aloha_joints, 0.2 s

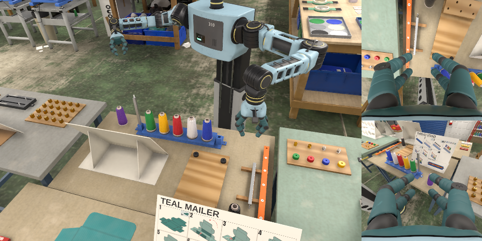R joints -40 62 50 83 134 -92 3, 364 -477 342, 43 81 -40, 88 -47 0, 28, tips 18 -22 131, 19 22 131, -19 22 131, -19 -22 131. L joints 77 89 -72 99 -89 96 -42, 407 480 329, -1 0 -100, 60 -80 0, 37, tips 19 28 131, 19 -26 131, -19 -28 131, -19 28 131. Torso joints 832. Base. Camera 1032 845 968, -49 -59 -64, -73 68 -7
[1.341, 1.548, -1.249, 1.734, -1.559, 1.668, -0.737, 0.33, 0.019, 0.028, 0.131, 0.019, -0.026, 0.131, -0.019, -0.028, 0.131, -0.019, 0.028, 0.131, -0.693, 1.076, 0.873, 1.442, 2.341, -1.600, 0.050, 0.25, 0.018, -0.022, 0.131, 0.019, 0.022, 0.131, -0.019, 0.022, 0.131, -0.019, -0.022, 0.131, 0.832, 0.000, 0.000, 0.000]

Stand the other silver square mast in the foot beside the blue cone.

[1.251, 1.508, -1.309, 1.638, -1.590, 1.513, -0.830, 0.27, 0.019, 0.023, 0.131, 0.019, -0.022, 0.131, -0.019, -0.022, 0.131, -0.019, 0.022, 0.131, -0.693, 1.076, 0.874, 1.442, 2.341, -1.601, 0.050, 0.25, 0.018, -0.022, 0.131, 0.019, 0.022, 0.131, -0.019, 0.023, 0.131, -0.019, -0.023, 0.131, 0.832, 0.000, 0.000, 0.000]
